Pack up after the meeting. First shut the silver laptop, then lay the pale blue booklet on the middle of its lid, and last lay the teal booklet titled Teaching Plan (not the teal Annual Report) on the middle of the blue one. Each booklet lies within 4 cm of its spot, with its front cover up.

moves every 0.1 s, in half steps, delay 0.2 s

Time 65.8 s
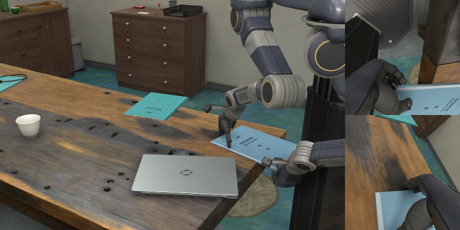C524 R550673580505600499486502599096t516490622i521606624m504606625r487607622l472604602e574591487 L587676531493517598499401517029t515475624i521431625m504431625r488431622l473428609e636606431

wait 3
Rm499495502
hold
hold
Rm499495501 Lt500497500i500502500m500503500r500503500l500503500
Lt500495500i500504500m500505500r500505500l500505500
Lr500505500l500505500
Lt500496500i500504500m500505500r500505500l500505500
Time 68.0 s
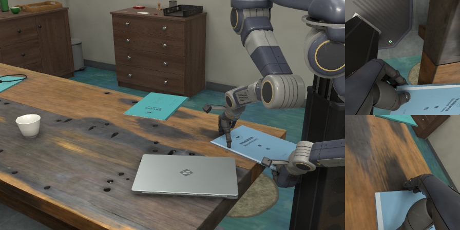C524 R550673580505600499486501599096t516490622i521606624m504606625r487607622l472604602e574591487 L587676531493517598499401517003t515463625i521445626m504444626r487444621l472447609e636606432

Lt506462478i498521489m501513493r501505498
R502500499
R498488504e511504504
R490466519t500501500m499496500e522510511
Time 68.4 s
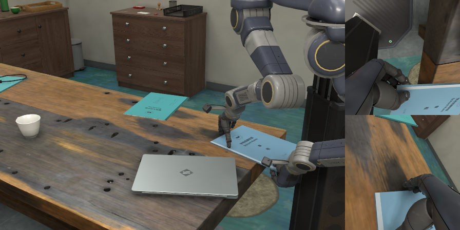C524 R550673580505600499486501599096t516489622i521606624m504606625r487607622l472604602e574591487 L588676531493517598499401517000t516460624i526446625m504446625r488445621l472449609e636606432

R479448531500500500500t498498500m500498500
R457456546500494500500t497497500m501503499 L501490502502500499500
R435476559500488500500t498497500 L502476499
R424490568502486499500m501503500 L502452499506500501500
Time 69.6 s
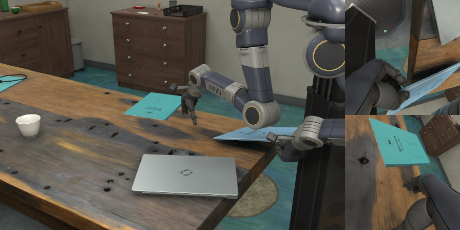C524 R514663613508600500465502594096t515487623i521606624m504606626r487607622l472604602e569625529 L589648530493507600500400507000t516460624i523445625m503447625r488448620l472449609e643596426

R421500568502486499500 L503462500
R421498568501484502500 L503480500
R420498566501484502500
R422500566503484500500 L500498500
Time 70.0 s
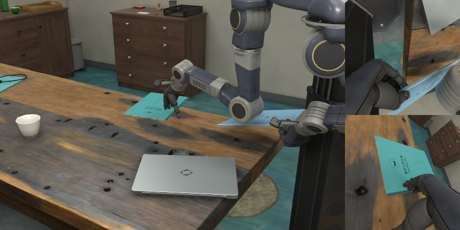C524 R496664628509600502455502589096t515488623i521606624m504606626r487607622l472604602e562628554 L589635530493501600500400501000t516460624i520445625m503447625r488449620l472449609e646591424

R422500566503484500500
R420498566501484502500e453462585 L500498500506500501500
R420498566501484502500
R424500565501486502500 L502500499
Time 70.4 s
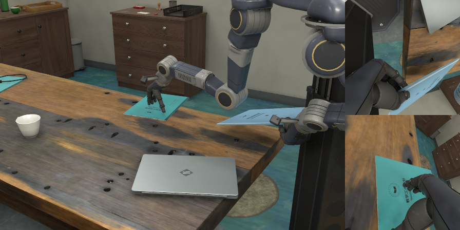C524 R479664643509600503444502583096t515488623i521606624m504606626r487607622l472604602e551624574 L589634530492501600500400501000t516460624i520445625m503447625r488449620l472449609e646590424

R427500563503486503500
R441498548504488502500 Lt503463478r500501500
R461498532503492500500
R481498515501496502500
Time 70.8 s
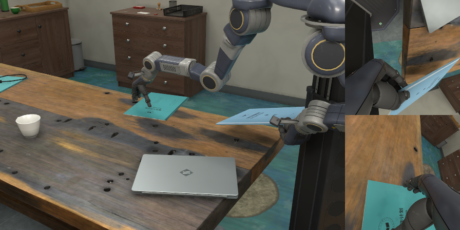C524 R461664658509599504435503576096t515488623i521606624m504606626r487607622l472604602e538612591 L589634530492500600500400500000t516460624i520445625m503447625r488449620l472449609e645591423

hold
hold
hold
hold
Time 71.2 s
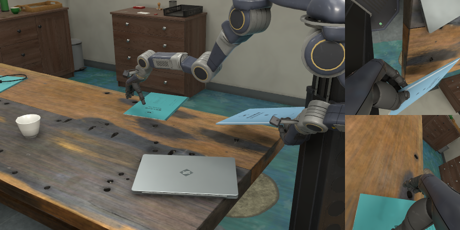C524 R456664663509599505432502573096t515488623i521606624m504606626r487607622l472604602e532606595 L589634530492500600500400500000t516460624i520445625m503447625r488450620l472449609e645591423

hold
R500500497 L502498499
L503498497
hold
hold
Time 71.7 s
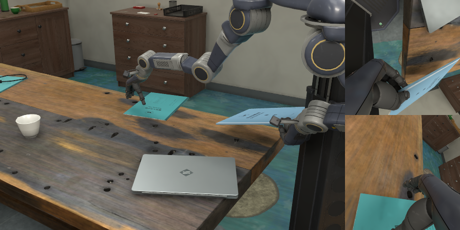C524 R456664663509599506432502573096t515488623i521606624m504606626r487607622l472604602e532606595 L589634530492500600500400500000t516460624i520445625m503447625r488450620l472449609e645591423

hold
L493500488503496500500t502463479i500523489r500501500
L481504474503490500500
R500498497 L466510455503482500500
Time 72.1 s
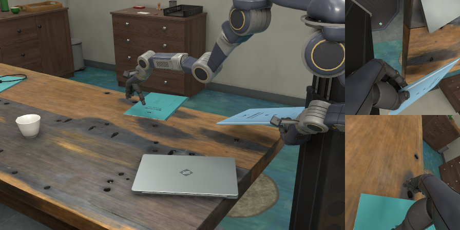C524 R456664663509599506432502573096t515488623i521606624m504606626r487607622l472604602e532606595 L589634530492500600500400500000t516460624i520445625m503447625r488450620l472449609e645590423

L453512440503476500500
L448514434501472502500e494480464
L447516432501470502500e493480467
L447516432503470500500e489484468
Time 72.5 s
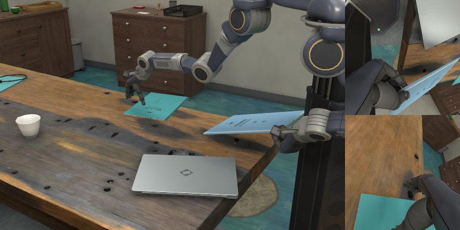C524 R455664663509599506432502573096t515488623i521606624m504606626r487607622l472604602e532606595 L580636519478500597500400500000t515460624i519445625m503447625r488450620l472449609e644587417

L447516432503470500500r500502499e487486469
L447516432501470502500e486490473
L447516432501472502500e485494476
L447518435503472500500e488498482
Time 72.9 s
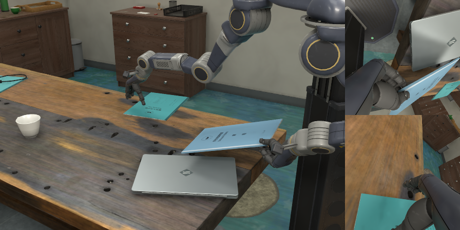C524 R455664663509599506432502573096t515488623i521606624m504606626r487607622l472604602e532606595 L567640504456500590500400500000t515460624i519445625m503447625r488450620l472449609e643583411

L450522440501472502500e491504492
L469538459496480498500e498514507
L489554478493490495500e502524522
L501562492492496494500e503528529
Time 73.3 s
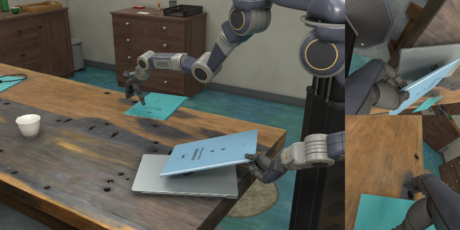C524 R455664663509599506432502573096t515488623i521606624m504606626r487607622l472604602e532606595 L555646489439501579499400501000t515460624i519445625m503447625r488450620l472449609e641583408

L507564496491500492500e504528536
L507560499488500489500e512526550
L507554499484500487500e519524567
L506542501482500484500t502463479i500521490r501505498e526520588
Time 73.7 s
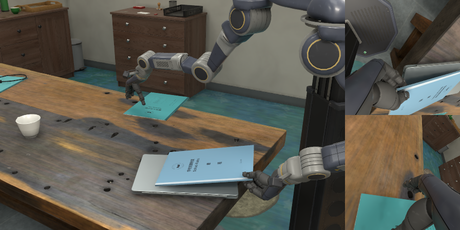C524 R456664663509599506432502573096t515488623i521606624m504606626r487607622l472604602e532606595 L554660488437510577493401508000t514460624i519446625m503447625r488448620l472449609e642588414

L503530500479500481500e522516596
L500518500483500486500r501508496e513512575
L499512498490500490500e504510546
L502506496495500494500e501506523
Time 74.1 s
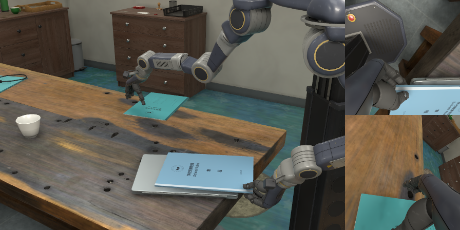C524 R456664663509599506432502573096t515488623i521606624m504606626r487607622l472604602e532606595 L555669488440528574482404522000t513459623i520446625m503446626r487445622l472449609e647593432

Lt504465480r502510495e500502510
L502500499499498498500e501500504
Le500500503
L502500499500500497500
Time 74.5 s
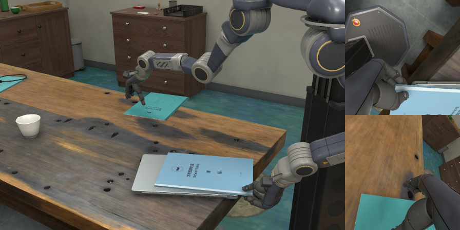C524 R455664663509599506432502573096t515488623i521606624m504606626r487607622l472604602e532607595 L555670488441533573479406526000t513459623i521446625m503445626r487444622l472449609e647594438

hold
L502500499499500498500
hold
hold
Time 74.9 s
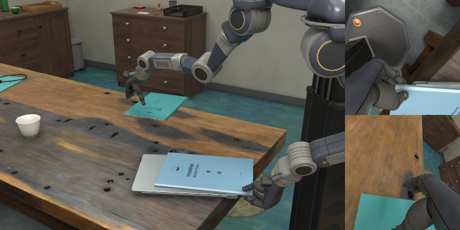C524 R455664663509599506432502573096t515488623i521606624m504606626r487607622l472604602e532606595 L555670488441533573479406526000t513459623i521446625m503445626r487444622l472449609e647594437

R502506499 L502500499t503473487i499516493m502510495r501508496
R502518499 L502502499t501490497i500505498m501504499r500503499
R500530500 L502504499t500501500i500499500m500499500r500499500l500499500
R500538500 L504504499t500502500i500498500m499498500r500498500l500497500
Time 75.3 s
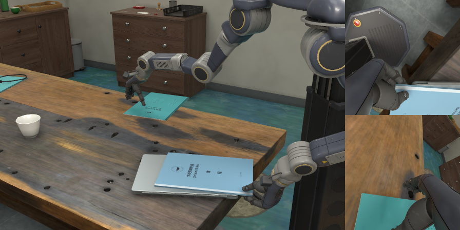C524 R455666663509599506432502573096t515488623i521606624m504606626r487607622l472604602e532606595 L555670488441534573479406526000t513459623i520445626m504445626r487444622l472449609e647594438

R502534499 L522502498t500502499i500497499m499497499r500497500l500496500
R502522499 L542502497t500503500i500496500m499496500r500496500l500495500
R507508496500500503500 L554500500t501504500m500495499l500494500
R516508492495500504500 L556498508498504501500t501504500m501497499l500493500e521458491
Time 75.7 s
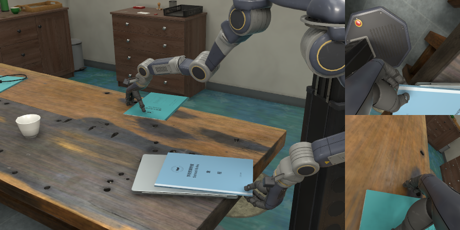C524 R455673663508599506432501573096t515487623i521606624m504606626r487607622l472604602e530605595 L558671488441534573478406526006t513463624i520442625m503442626r487441622l472445609e648593438

R528508490494502502500 L541492534496508498500t501502500m501499499l500494500e517474520
R540508485494506502500m500499500 L521490557495512497500
R551508484496516501500 L512488568493516495500i501500500
R557508481497526500500m500497500 L512486568493516495500
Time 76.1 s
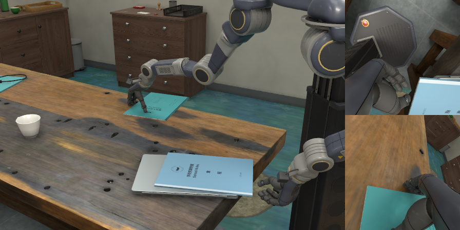C524 R458673662505600504433501574096t515488623i521606624m504608625r487607622l472604602e533608594 L568670493444536575479407529013t514467624i520440626m503439625r487438622l472438609e652585438

R561508476497532500500 L508488560495514497500
R564508471499534498500m499495501 L505490550497512497500e494508531
R562506465499536498500m499495501 L492494528499506498500e489524499
R561506460499538498500t502501500m499494501 L475498508e485532494
